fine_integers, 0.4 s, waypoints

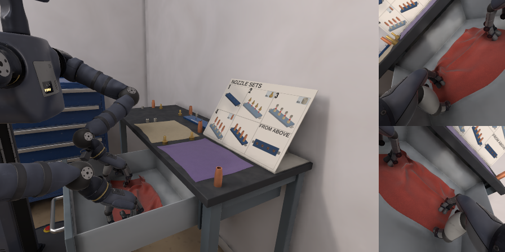R 390 -264 664, 0 0 -100, 93 38 0, 41, tips 15 19 124, 24 74 126, 7 75 125, -10 40 66, -22 39 60. L 336 -50 664, 0 0 -100, -99 -12 0, 40, tips 15 -19 124, 23 -75 125, 6 -74 125, -10 -40 66, -22 -39 60. Base. Camera 496 -831 1147, 15 94 -30, 99 -14 3
39017,-26423,66441,17529,26059,-30,4101,1529,1871,12408,2352,7425,12568,655,7519,12505,-981,4023,6645,-2169,3892,6006,33642,-5008,66401,-23492,20811,52,4049,1482,-1915,12422,2340,-7482,12511,624,-7446,12480,-972,-4023,6582,-2165,-3925,6014,0,0,0

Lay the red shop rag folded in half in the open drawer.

39015,-26451,66352,17540,26067,-64,2700,1535,2531,12410,2353,6591,12498,653,6701,12500,-983,4025,6656,-2153,3892,6014,33639,-5002,66288,-23499,20815,88,2861,1487,-2534,12421,2331,-6794,12512,621,-6762,12481,-978,-4049,6644,-2103,-3947,5978,1,-1,2
